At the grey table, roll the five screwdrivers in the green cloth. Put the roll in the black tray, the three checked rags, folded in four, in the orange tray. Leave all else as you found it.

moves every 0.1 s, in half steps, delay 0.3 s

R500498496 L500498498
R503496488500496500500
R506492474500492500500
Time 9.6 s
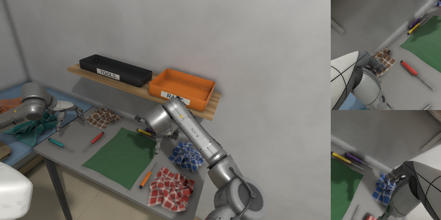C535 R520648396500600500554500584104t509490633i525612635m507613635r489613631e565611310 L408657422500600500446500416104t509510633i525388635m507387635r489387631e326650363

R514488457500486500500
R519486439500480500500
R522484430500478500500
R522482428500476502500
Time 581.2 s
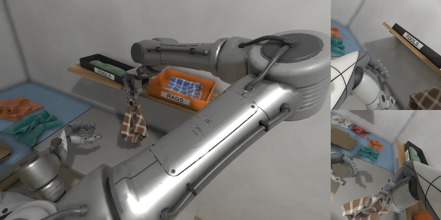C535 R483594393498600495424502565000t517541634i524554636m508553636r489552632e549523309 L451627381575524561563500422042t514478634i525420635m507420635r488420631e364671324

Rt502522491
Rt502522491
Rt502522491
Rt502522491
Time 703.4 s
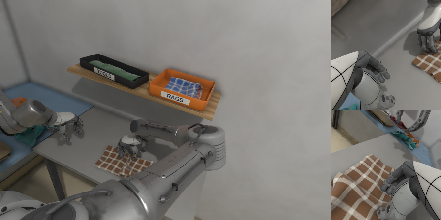C535 R478685404499600501404498526034t514521634i525571636m506572635r489572631e542589335 L418657403503600508453509412040t514477634i525421635m507421635r488421632e330566398

Rt501506500i500493499m500495500r500495500
Rt501507500i500492499m500495500r500495500
Rt501507500i500493500m500495500r500494500
Rt501508500i500494500m500494500r500494500
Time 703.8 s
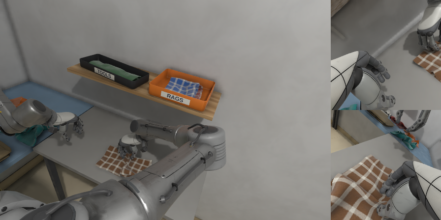C535 R478684404498600501404498526023t514526635i525564636m506566636r489566632e542589335 L418657403503600508453509412040t514477634i525421635m507421635r488421632e330566398

Rt501508500i500494500m500494500r500494500
Rt501508499i500493498m500494499r500494500
Rt501503499m500494499r500494500
Rm500494499r500495500
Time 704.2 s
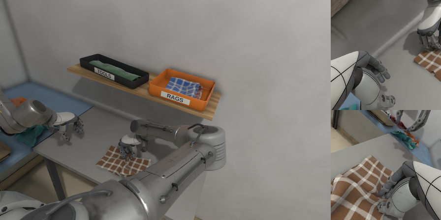C535 R479684404498600501404498526010t515531635i525556636m506559636r489559632e542589335 L418657403503600508453509412040t514477634i525421635m507421635r488421632e330566398

Rm500494500
Rt501508499i499500500m500499499
Rt502517496i498496499m499497498
Rt503525492i497491496m499495496
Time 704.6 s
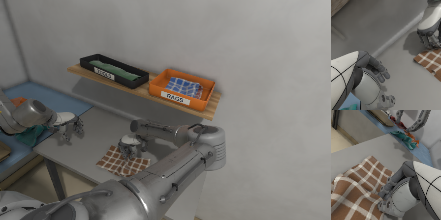C535 R478684404498600501404498526005t515532635i525552635m507555636r489552632e542589335 L418657404503600508453509412040t514477634i525421635m507421635r488421632e330566398

Rt503524492i497489496m499493497
Rt502522492i497489495
Rt502522492
Rt502523492
